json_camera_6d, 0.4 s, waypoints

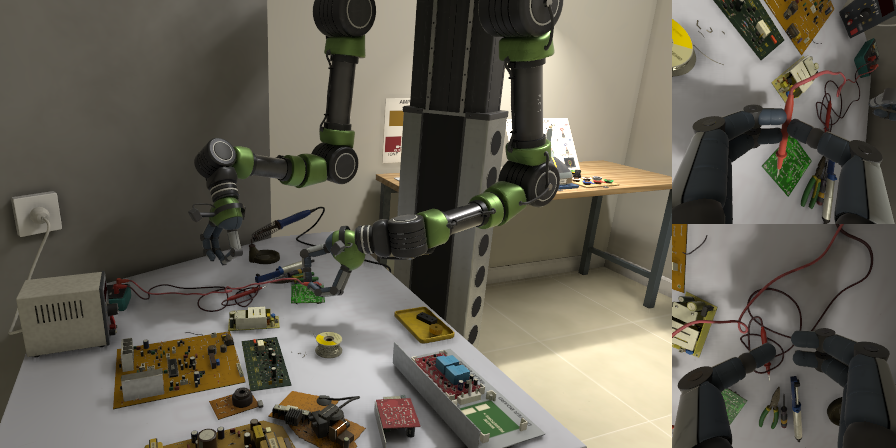R -263 88 1165, -18 95 24, -68 -29 67, 15, tips 0 -17 129, 12 16 130, -12 16 131. L -59 133 1077, -70 71 10, -65 -69 32, 1, tips 0 11 129, 12 -6 129, -12 -8 129. Base. Camera 543, 2 -95 -31
{"right": {"position": [-0.263, 0.088, 1.165], "rotation": [-0.711, 0.045, -0.702, -0.681, -0.295, 0.671], "gripper": 0.015, "thumb": [0.000, -0.017, 0.129], "index": [0.012, 0.016, 0.130], "middle": [-0.012, 0.016, 0.131]}, "left": {"position": [-0.059, 0.133, 1.077], "rotation": [-0.296, -0.155, -0.943, -0.649, -0.692, 0.317], "gripper": 0.001, "thumb": [0.000, 0.011, 0.129], "index": [0.012, -0.006, 0.129], "middle": [-0.012, -0.008, 0.129]}, "base": [0.000, 0.000, 0.000]}

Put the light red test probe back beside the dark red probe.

{"right": {"position": [-0.263, 0.088, 1.165], "rotation": [-0.711, 0.046, -0.702, -0.681, -0.295, 0.671], "gripper": 0.118, "thumb": [0.000, -0.072, 0.147], "index": [0.012, 0.070, 0.148], "middle": [-0.012, 0.070, 0.148]}, "left": {"position": [-0.059, 0.133, 1.077], "rotation": [-0.296, -0.155, -0.943, -0.649, -0.692, 0.317], "gripper": 0.000, "thumb": [0.000, -0.004, 0.119], "index": [0.012, 0.008, 0.119], "middle": [-0.012, 0.006, 0.120]}, "base": [0.000, 0.000, 0.000]}
